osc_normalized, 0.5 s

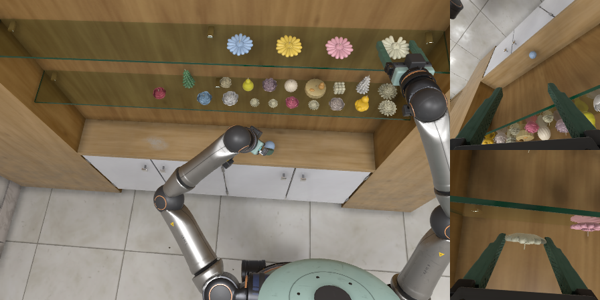R 644 -169 686, 93 8 -37, -8 100 1, 68. L 488 154 400, 36 -24 -90, 58 82 1, 80. Camera 15 156 1480, 38 9 -92, 8 -99 -6

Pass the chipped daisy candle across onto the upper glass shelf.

[0.080, -0.010, -0.120, -0.006, 0.000, -0.027, -0.55, 0.000, 0.000, 0.000, 0.000, 0.000, 0.000, -1.00]
